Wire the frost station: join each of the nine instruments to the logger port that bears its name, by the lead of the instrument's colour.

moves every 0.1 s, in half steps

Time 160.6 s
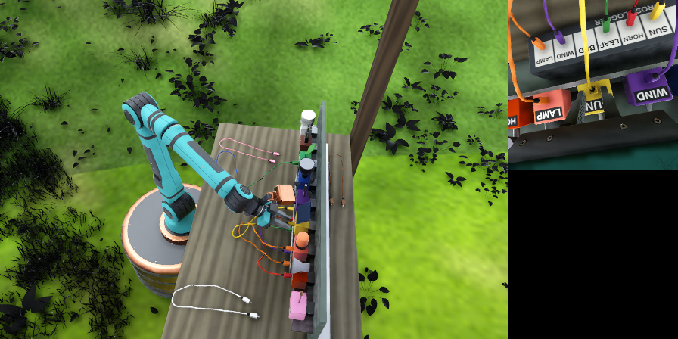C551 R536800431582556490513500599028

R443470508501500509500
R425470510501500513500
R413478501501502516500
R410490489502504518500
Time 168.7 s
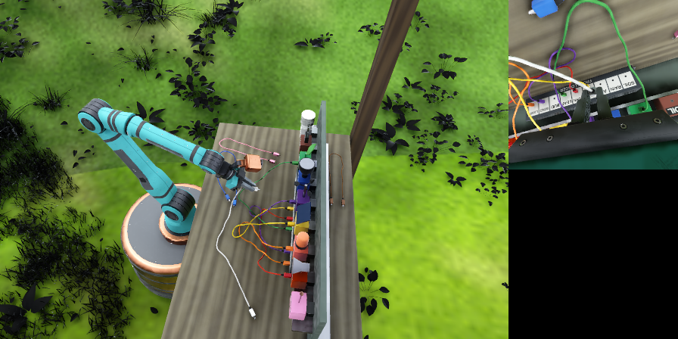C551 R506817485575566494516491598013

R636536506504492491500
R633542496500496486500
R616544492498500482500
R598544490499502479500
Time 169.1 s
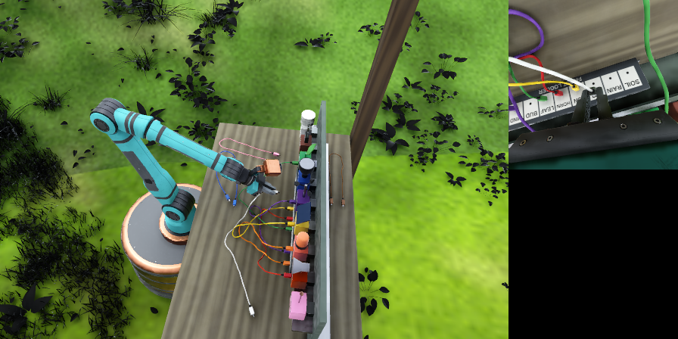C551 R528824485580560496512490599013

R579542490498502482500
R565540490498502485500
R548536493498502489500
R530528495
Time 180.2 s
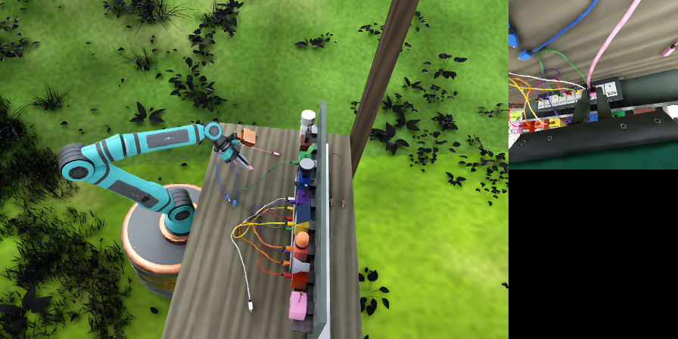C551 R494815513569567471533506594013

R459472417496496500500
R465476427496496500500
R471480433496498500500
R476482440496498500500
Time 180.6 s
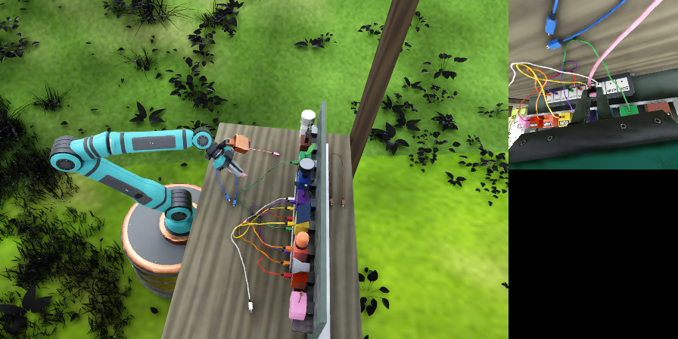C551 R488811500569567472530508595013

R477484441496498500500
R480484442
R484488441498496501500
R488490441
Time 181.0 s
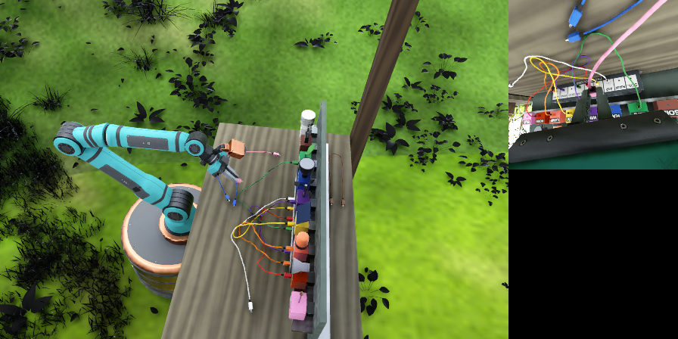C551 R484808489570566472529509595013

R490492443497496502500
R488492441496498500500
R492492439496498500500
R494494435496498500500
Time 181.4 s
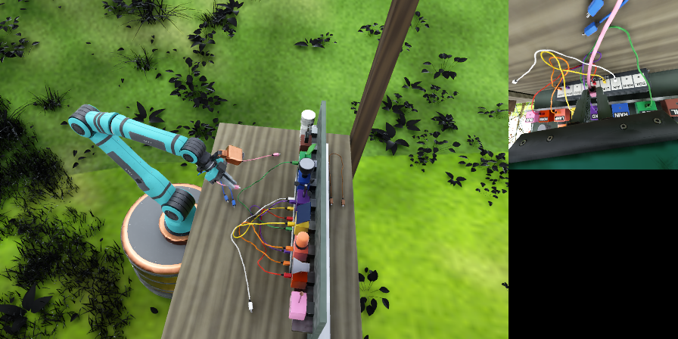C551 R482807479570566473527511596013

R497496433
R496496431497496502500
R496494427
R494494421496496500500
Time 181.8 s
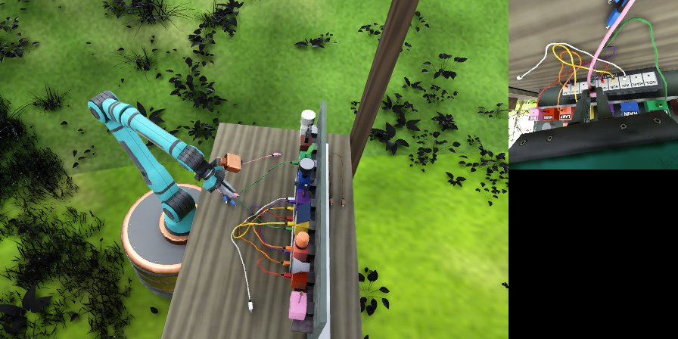C551 R481806468570566474524512596013

R494496416496496500500
R500498407496496500500
R512502395497494502500
R532510387497494502500
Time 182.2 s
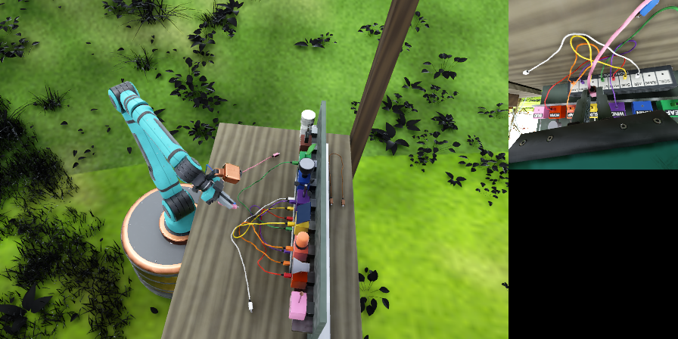C551 R481806452571566474522515597013

R555520389495494503500
R576532407494494502500
R594540428493492500500
R605548457494492499500
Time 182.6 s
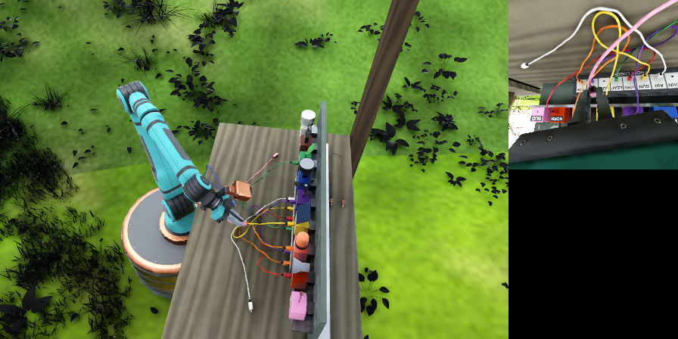C551 R493811435571566475517518597013

R614552482495492496500
R616556500496494493500
R617556508494492487500
R611556507495494482500
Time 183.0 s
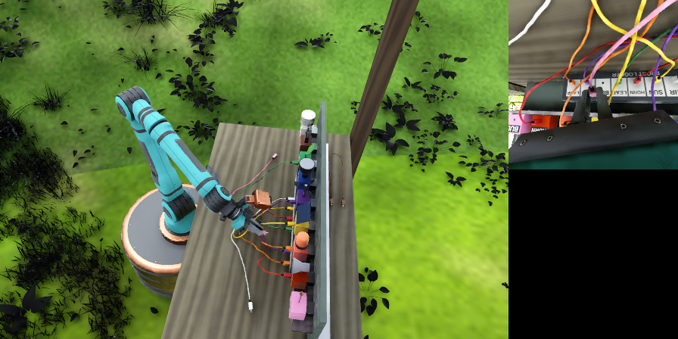C551 R513821432574563476514520597013

R605554502496494479500
R588550496499496479500
R571544495498496482500
R547534496
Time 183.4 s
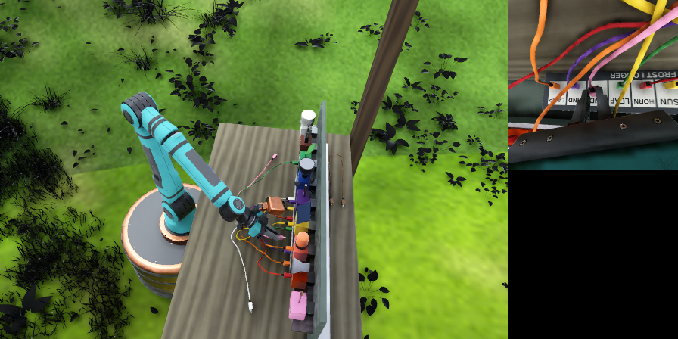C551 R530830432581554478513520597013

R528524499
R513514501
hold
hold
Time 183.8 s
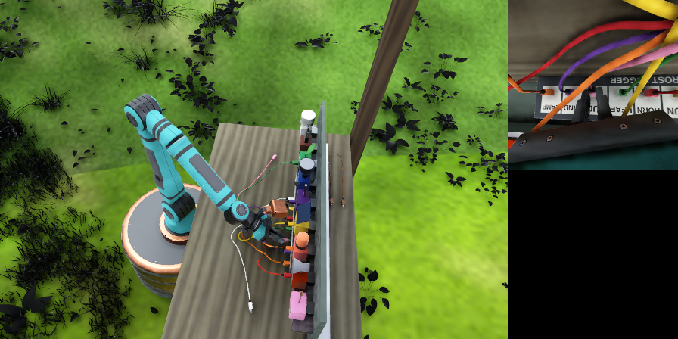C551 R534834432582552478513521597013

R498498501
hold
R498498501499500498500
hold
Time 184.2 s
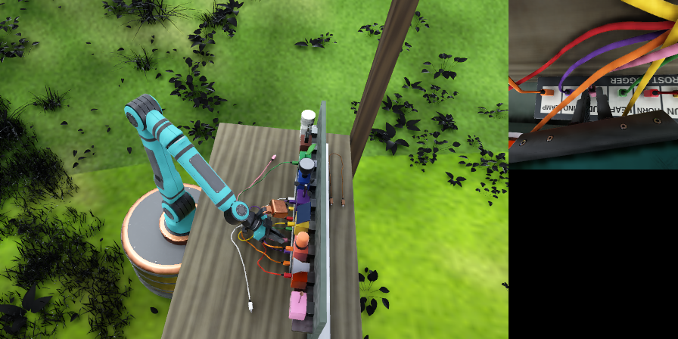C551 R534834432583552478513521597013

R498498501
hold
hold
R501498502501500502500
R506500501503500508500
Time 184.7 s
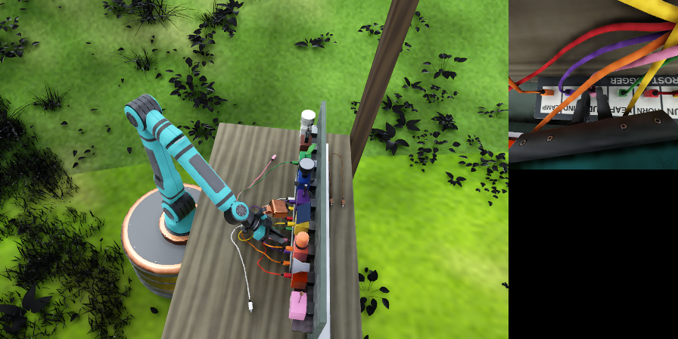C551 R534834432583552478513521597013

R509502499502500511500
R512502500502500511500
R512498500
R508494502
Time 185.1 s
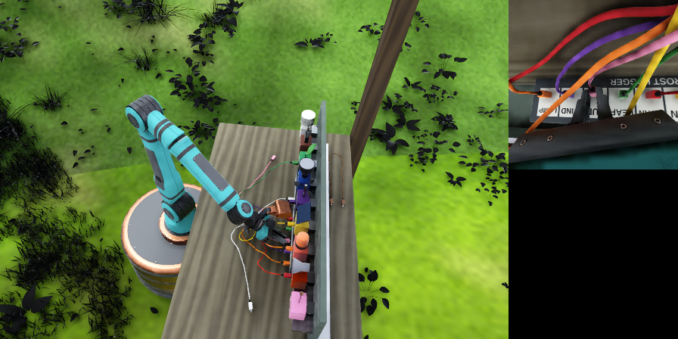C551 R536834431579557479512520597013

R508492502499500498500
R508490502500500496500
R512490500498500494500
R514490500
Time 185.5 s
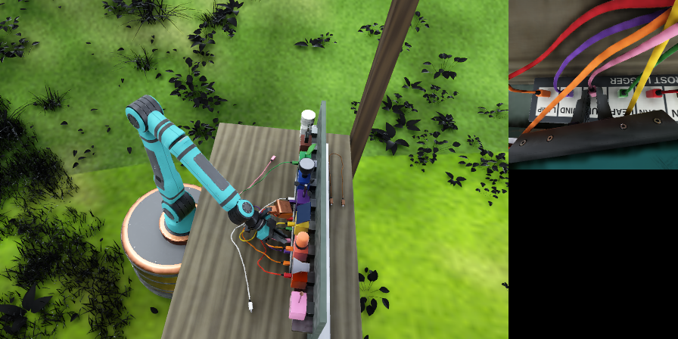C551 R537834431580556478512520597013

R516490499
R521490499
R500498500500500500500
R498498501499500498500
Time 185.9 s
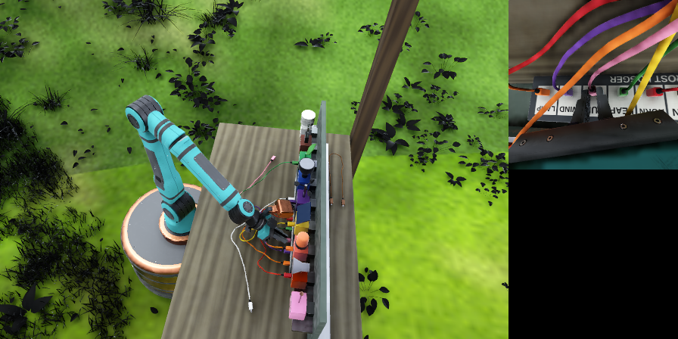C551 R537834431580557478512520597013

hold
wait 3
R498498501
R498494501499498498500
R501490502
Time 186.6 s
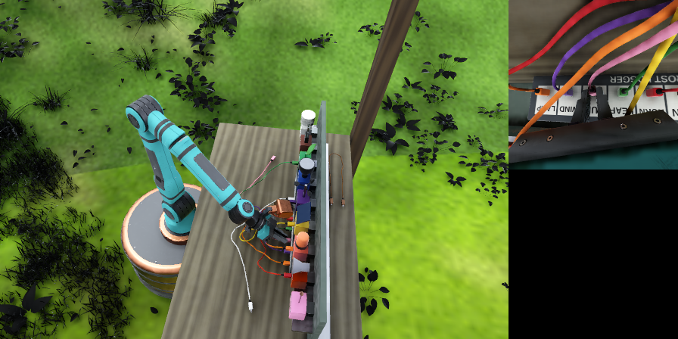C551 R537834431580556478512521597013

R504490502
R508490502
R513490501500500496500
R519490500
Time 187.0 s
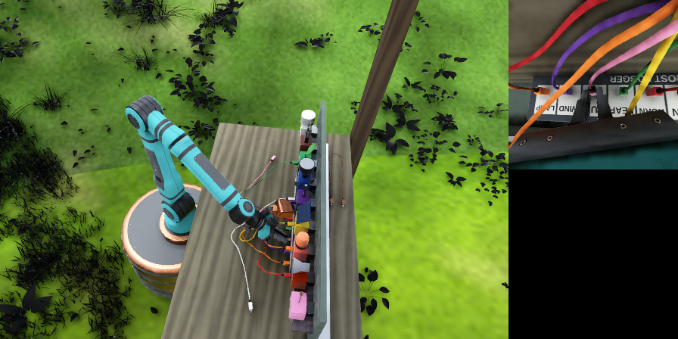C551 R538833431580556478512521597013

R521492499
R521492499
R522492498
R500498500500500500500
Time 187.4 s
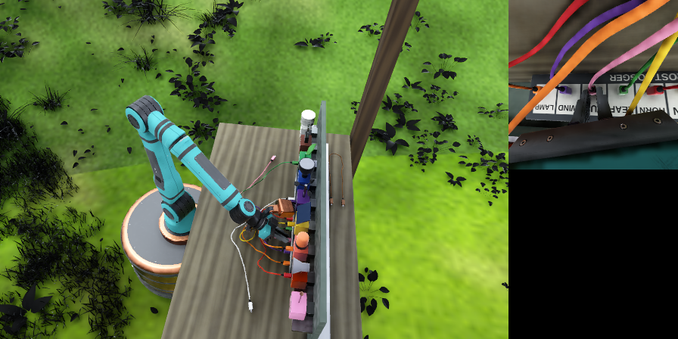C551 R538833432580556478512520597013

R500498500499500498500
hold
hold
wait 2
R498498501
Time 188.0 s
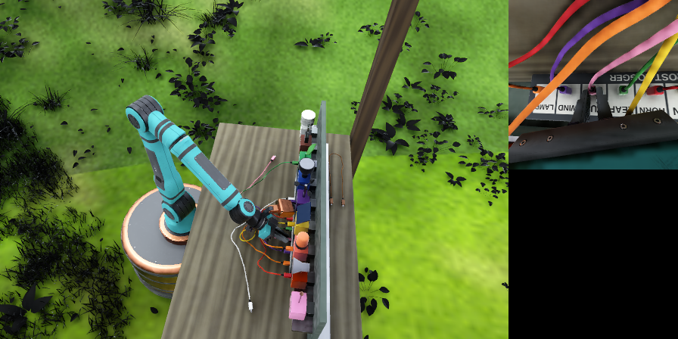C551 R538833432580556478512521597013

hold
hold
hold
hold
R498498501500500500515
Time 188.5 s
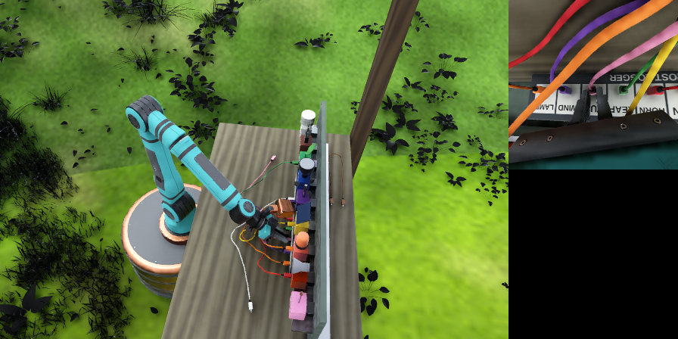C551 R538833432580556478512521597013

hold
hold
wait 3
R497494502
R494488502499500498500
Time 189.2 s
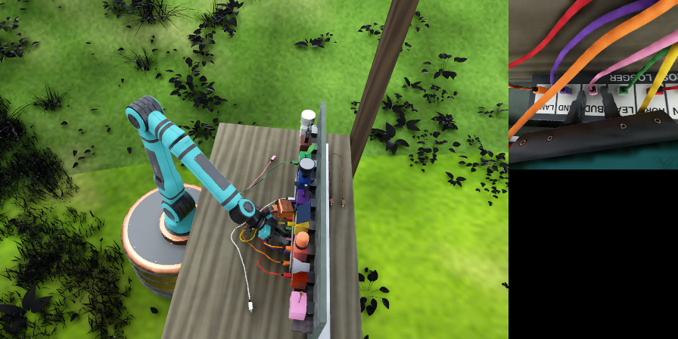C551 R538833432580556478512521597028

R485480502
R472470504500500500500
R454460506500502504500
R433450507501502509500
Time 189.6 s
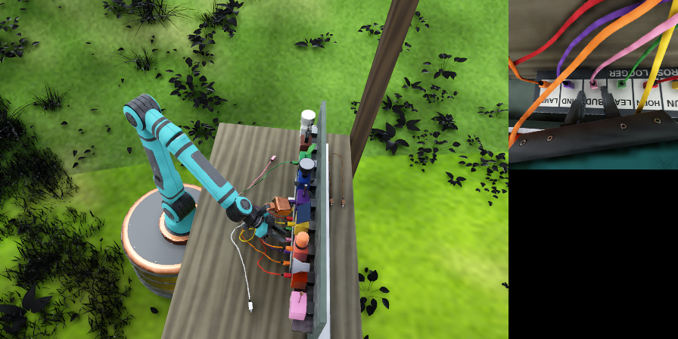C551 R534829432580556478512521597028

R418446517501502513500
R412448530502498518500
R420458553504490517500
R436470581504478514500
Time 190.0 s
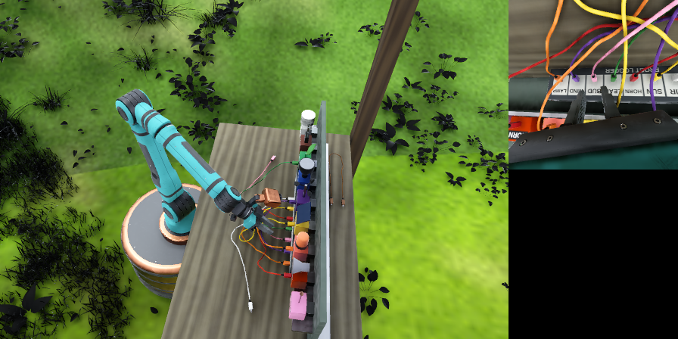C551 R520820437575563480509521597028

R453484608506468510500
R468492632507458507500
R476498645508452505500
R482500654508450505500
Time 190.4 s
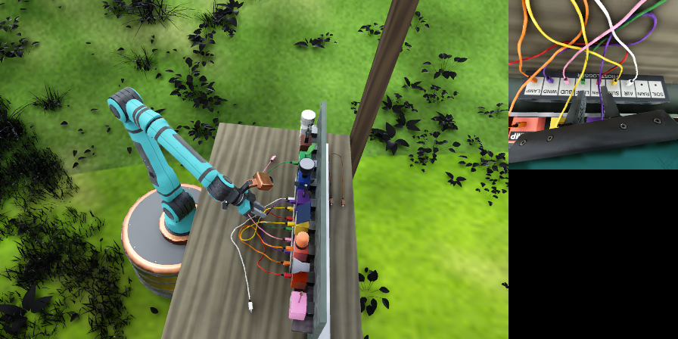C551 R513818458574567498487517598028

R483502656508448505500
R485502654508448505500
R491502653509448504500
R501502654509448504500
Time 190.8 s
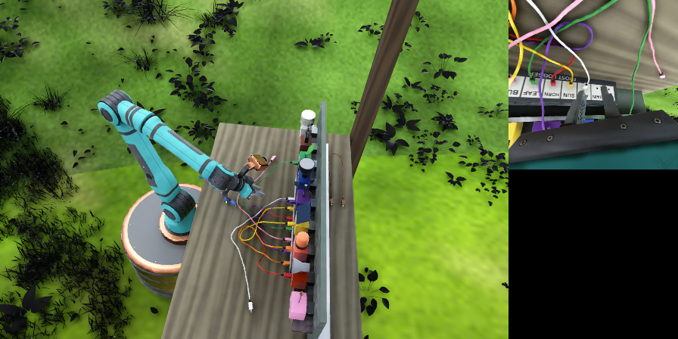C551 R511819484569569522458513590028

R512502653511448502500
R526502652511446502500
R536502650513446501500
R545502649513446501500
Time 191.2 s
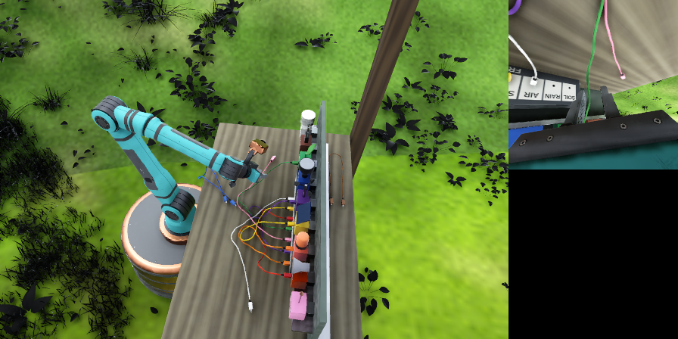C551 R514820510557569545432508573028

R547500648513448501500
R547500648513448501500
R543506641513450501500
R538516627513454501500
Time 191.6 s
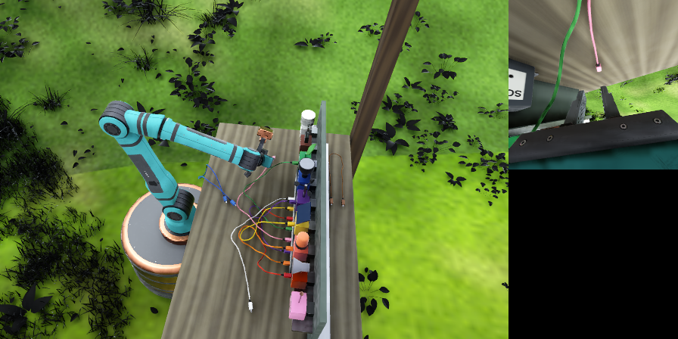C551 R522820536539566564413503549028

R530530602510464501500
R522540571509474499500
R512544542507486500500
R506540520
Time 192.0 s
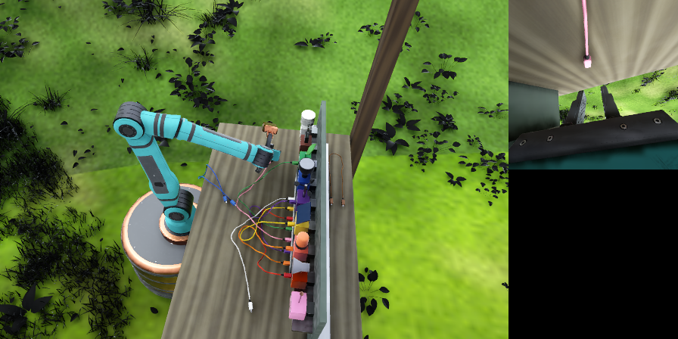C551 R527827550526563573406501533028

R503526508503498501500
R499512503
hold
hold
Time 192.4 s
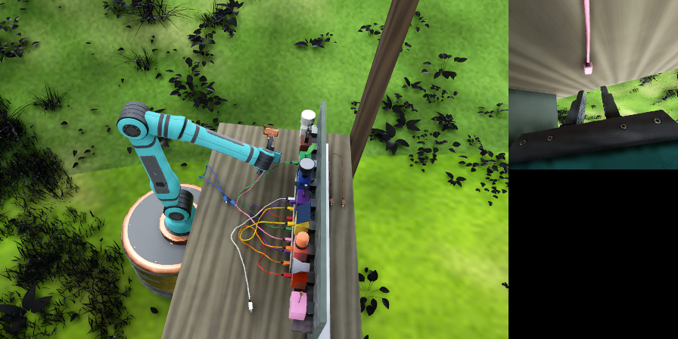C551 R527830551525562574405500532028

hold
R499502498500504500500
R499508498500508500500
R498518497499518498500
R498524497499524498500
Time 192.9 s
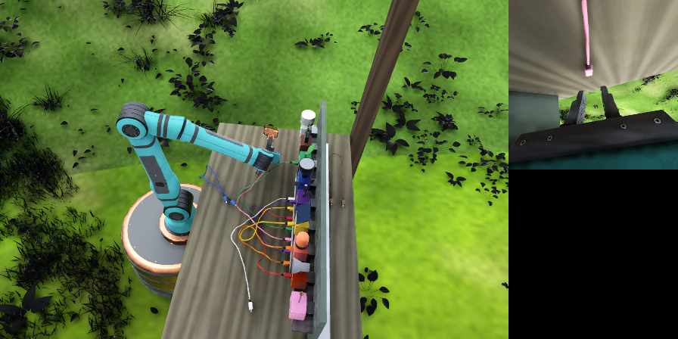C551 R527832551528562573407500536028

R498530497499528498500
R498534497498526501500
R499534498500520500500
R499534498
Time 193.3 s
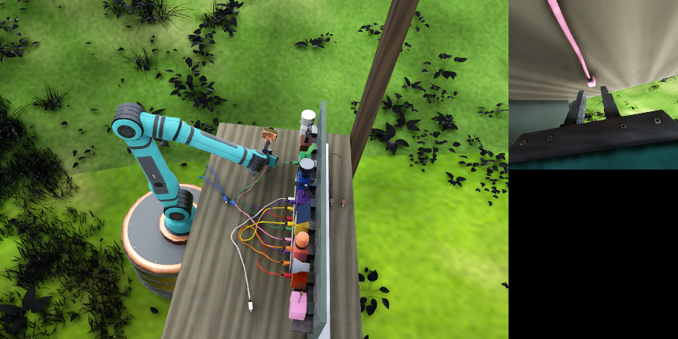C551 R527838550539563567414500550028

R499526498
R499520498
hold
hold
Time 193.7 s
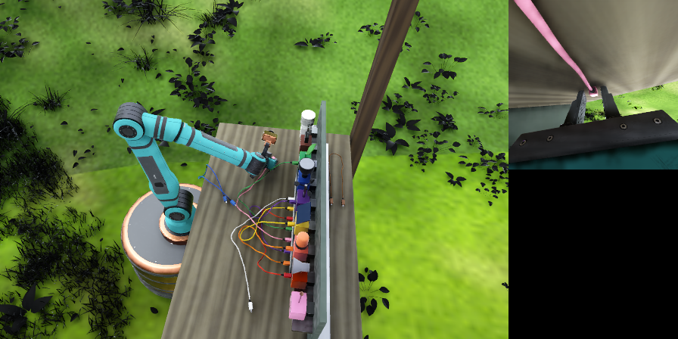C551 R527842550541562567414500552028

R498498501
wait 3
R499498498500502500472
hold
hold
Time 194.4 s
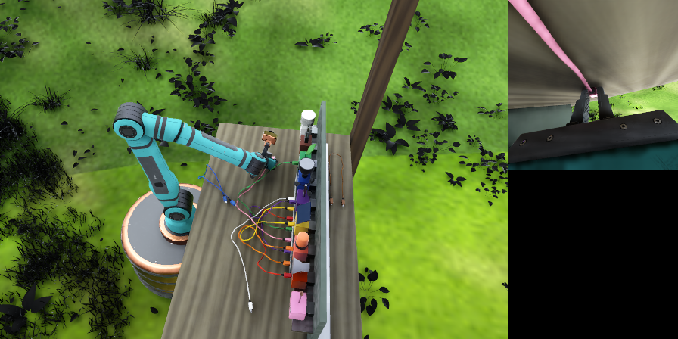C551 R527842550541562567415500552013

R498498501
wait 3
R497490499
R494478499
R487458491498502501500
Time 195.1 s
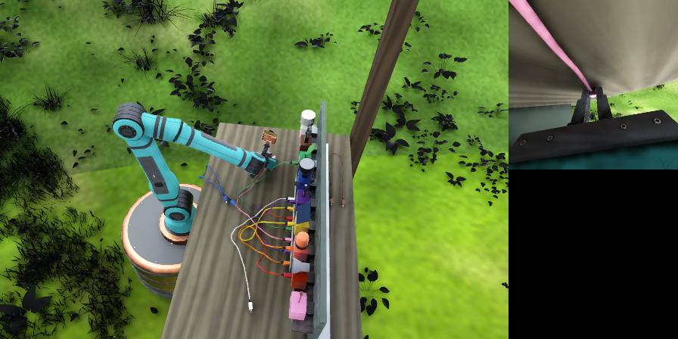C551 R527841550541562567415500552013

R476440485498506501500
R459420474498510504500
R444408464499516506500
R436400455500518507500
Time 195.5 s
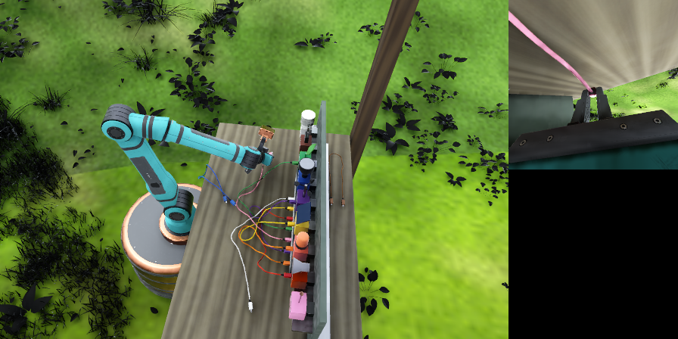C551 R522829546543564564418499557013

R432398449500520507500
R435404439500520507500
R442410428500522507500
R453422411500520507500
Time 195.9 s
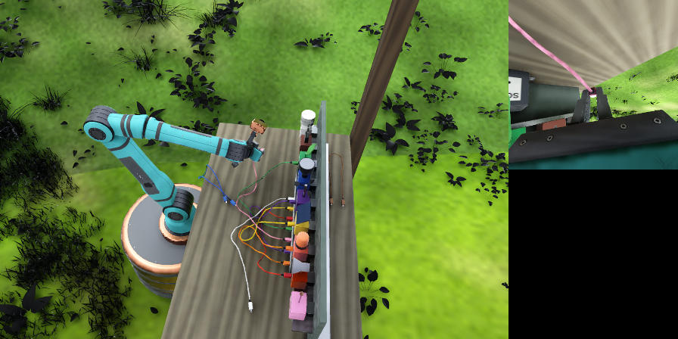C551 R510812536548566558426495567013

R460430397500520504500
R468438387502520503500
R470442382502520503500
R473442380503520505500
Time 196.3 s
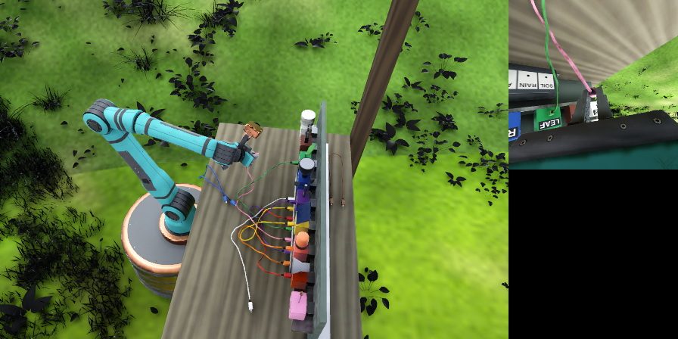C551 R504800517553566553434492575013

R473444380503518505500
R475444379503520505500
R475444379502520503500
R474442377502520503500
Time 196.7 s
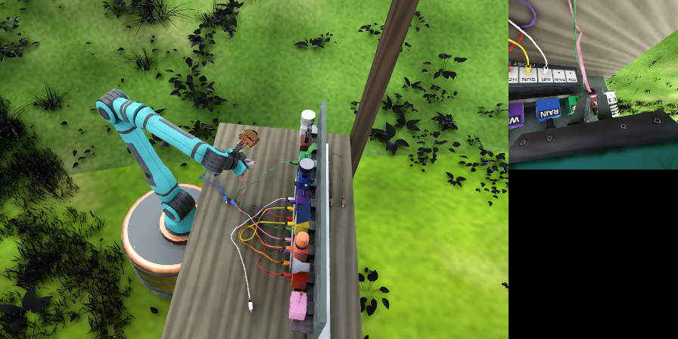C551 R499790496557566548444489582013

R474444377504518502500
R477448375504518502500
R480456375504518502500
R485468372504520502500
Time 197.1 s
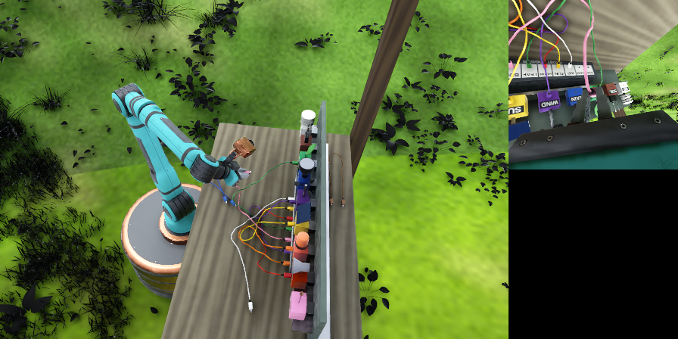C551 R494781475562566543454486588013

R492482368504520502500
R498498363504520502500
R503508363504518502500
R504516362506518501500
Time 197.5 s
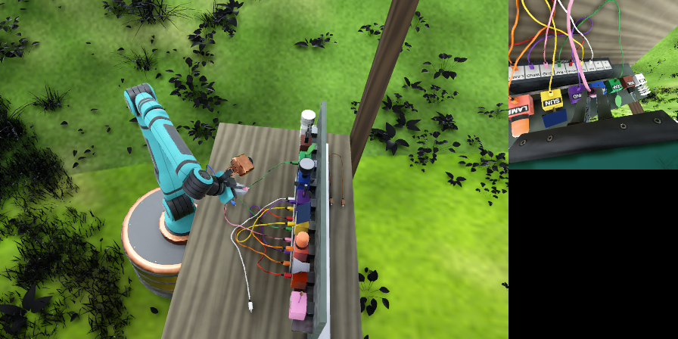C551 R493779452566566537465483592013

R504518362506520501500
R504518362506520501500
R506516364504520502500
R506516364504520502500
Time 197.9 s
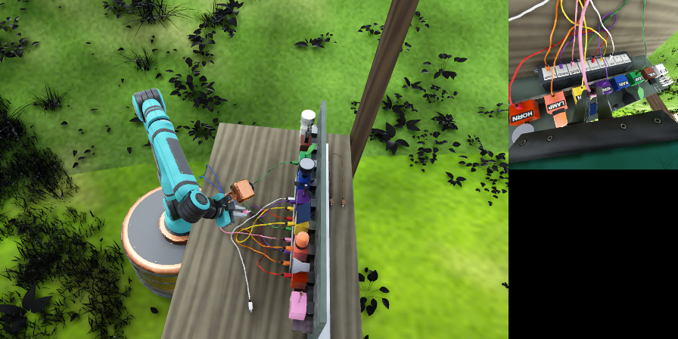C551 R493782428569565532476479595013

R506516364503520501500
R504516365504520500500
R504516365504520500500
R508520367504520500500
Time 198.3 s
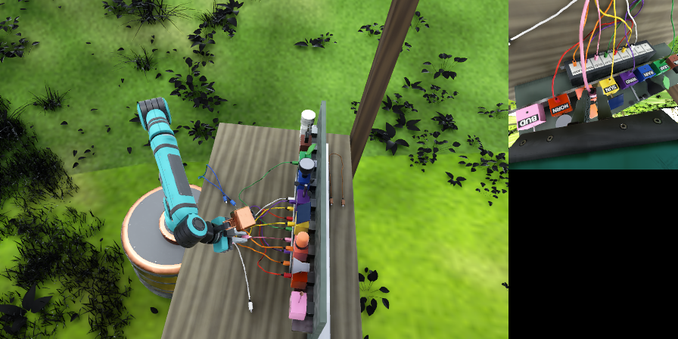C551 R494785404572564526487476596013

R510522368503520501500
R519530369503520501500
R526536370504520500500
R535544373504520500500
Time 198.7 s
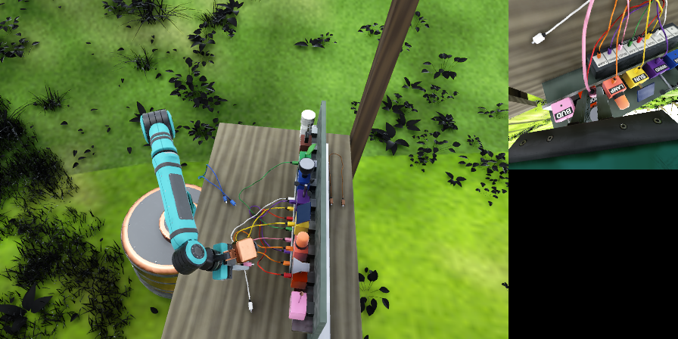C551 R497791380574564519499473596013

R542544376504520500500
R552542388503520498500
R563536405503518493500
R577526434501514490500
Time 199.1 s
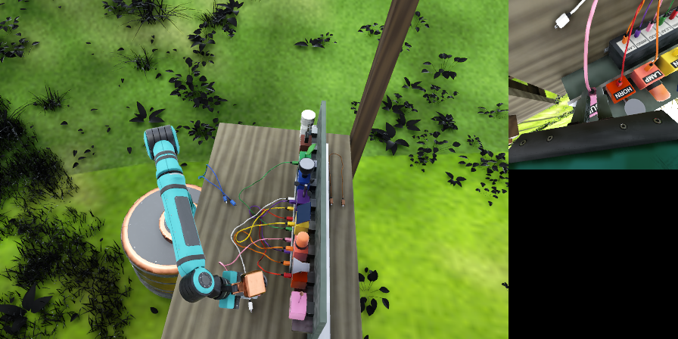C551 R506799360577563512509470595013

R585516458499508491500
R581508479499506491500
R570502491
R547498496498502494500
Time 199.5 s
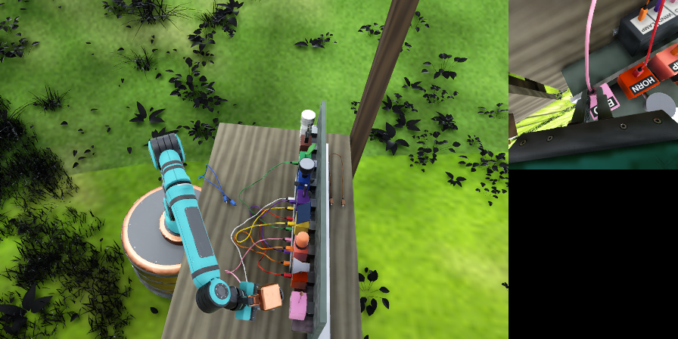C551 R520802353580559509512469594013

R529496501
R513496501499500498500
hold
hold
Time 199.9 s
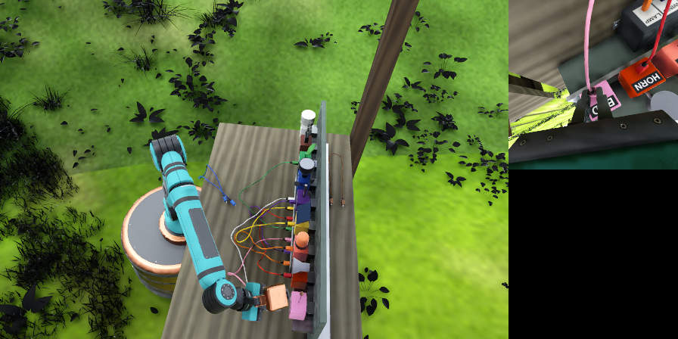C551 R524802353581558509512469594013

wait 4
R499496506
hold
hold
hold
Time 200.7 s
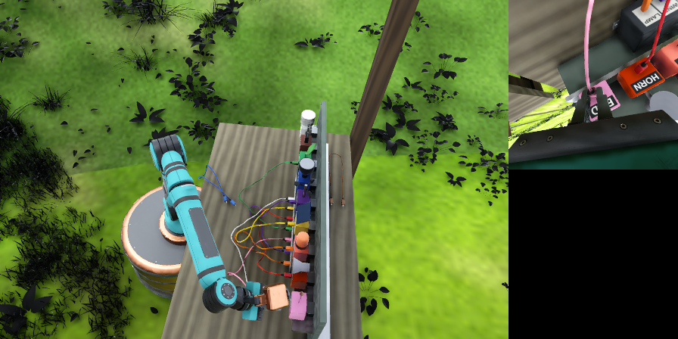C551 R524801353581558509512469594013

hold
R501498502
R506498501
R510498501
R513496501501500502500
R513496501
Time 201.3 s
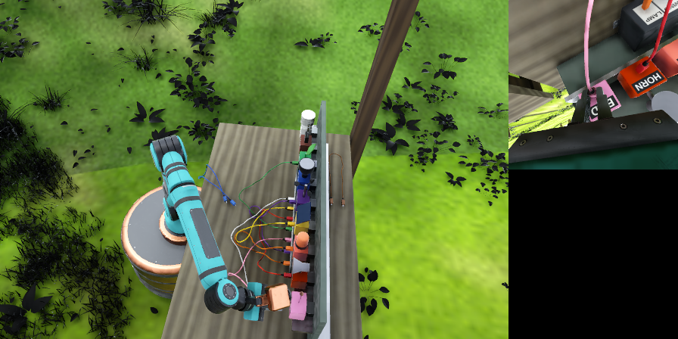C551 R525802353581558509512469594013

R513496501
R513496501
R513496501499500498500
R516496499
